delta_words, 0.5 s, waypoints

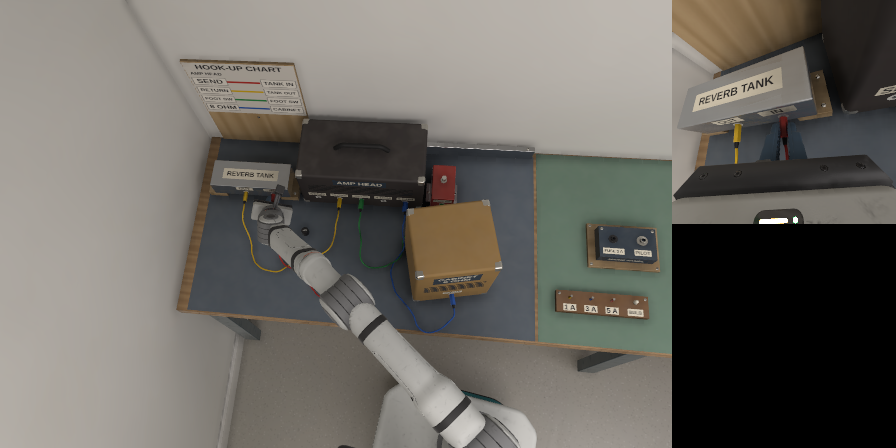R -341 1551 662, -16 72 68, 95 30 -10, 11. Base. Camera 1609, -9 93 35, 100 10 0

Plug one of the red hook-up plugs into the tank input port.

R down 1 away 3 tipaway 0 close 11
